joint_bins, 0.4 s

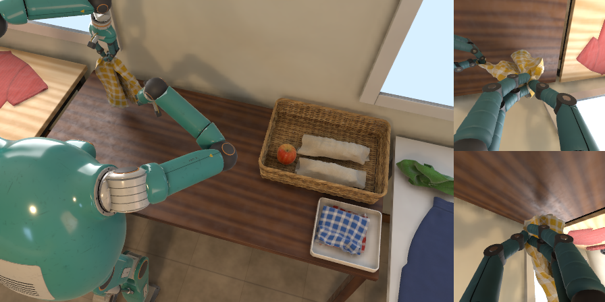R joints 62 49 -39 117 60 -74 -67, 510 -56 976, 45 46 -77, -72 69 0, 0, tips 0 -6 146, 12 5 147, -12 3 148. L joints 145 33 -123 71 -45 83 132, 521 73 1139, 7 20 -98, 8 98 21, 0, tips 0 7 146, 12 -7 146, -12 -5 147. Torso joints 469. Base. Camera -381 -610 2050, 56 15 -81, 28 -96 2

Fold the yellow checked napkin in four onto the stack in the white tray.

128 128 128 128 128 128 128 0 128 128 128 128 128 128 128 128 128 128 128 128 128 128 128 128 0 128 128 128 128 128 128 128 128 128 128 128 128 128
